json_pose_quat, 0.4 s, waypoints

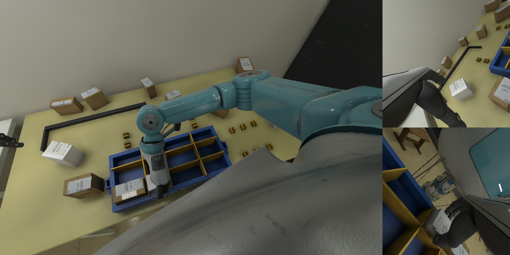R 267 -5 84, 6 27 -96, -98 21 0, 48, tips 15 13 125, 21 76 126, 5 76 125. L 468 310 216, 0 0 -100, -86 50 0, 96, tips 15 12 123, 21 -106 124, 4 -106 125. Base. Head -31 58. Camera 109 -36 603, 45 -27 -85, -52 -86 0
{"right": {"position": [0.267, -0.005, 0.084], "rotation": [0.109, -0.624, 0.769, 0.086], "gripper": 0.048, "thumb": [0.015, 0.013, 0.125], "index": [0.021, 0.076, 0.126], "middle": [0.005, 0.076, 0.125]}, "left": {"position": [0.468, 0.310, 0.216], "rotation": [0.001, -0.498, 0.867, -0.001], "gripper": 0.096, "thumb": [0.015, 0.012, 0.123], "index": [0.021, -0.106, 0.124], "middle": [0.004, -0.106, 0.125]}, "base": [0.000, 0.000, 0.000], "head": [-0.544, 1.013]}

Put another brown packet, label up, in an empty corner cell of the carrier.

{"right": {"position": [0.267, -0.005, 0.142], "gripper": 0.057, "thumb": [0.015, 0.011, 0.125], "index": [0.021, 0.082, 0.126], "middle": [0.005, 0.082, 0.125]}}
